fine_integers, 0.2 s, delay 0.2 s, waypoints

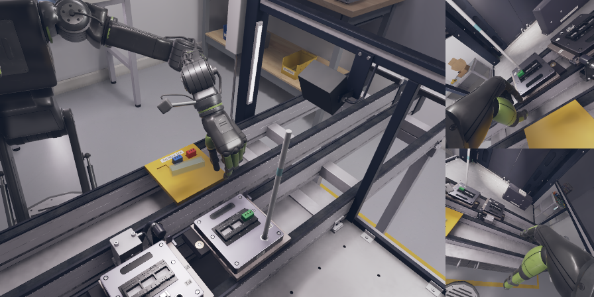R 354 65 435, 0 0 -100, 100 0 0, 96, tips 15 -12 123, 21 106 124, 4 106 125, -13 107 122, -28 104 102. L 534 464 175, 6 3 -100, -96 -26 -6, 10, tips 15 -29 125, 15 -64 126, 6 -44 72, -10 -42 64, -22 -40 59. Base. Camera 1071 199 763, -68 33 -66, 39 92 6
35443,6504,43549,-22217,-22203,47,9600,1496,-1203,12307,2110,10564,12424,396,10632,12533,-1254,10667,12163,-2814,10435,10223,53418,46397,17502,-24502,18698,-418,1031,1498,-2900,12454,1549,-6438,12576,638,-4424,7248,-974,-4183,6422,-2173,-4017,5863,0,0,0

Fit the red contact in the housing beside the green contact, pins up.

35488,6461,43549,-22221,-22198,18,9600,1492,-1200,12307,2112,10562,12425,393,10631,12533,-1256,10665,12164,-2816,10434,10224,44490,45873,16502,-24739,18773,-218,1026,1497,-2891,12474,1500,-6419,12577,639,-4320,7396,-974,-4084,6495,-2172,-3921,5938,-32,-64,0
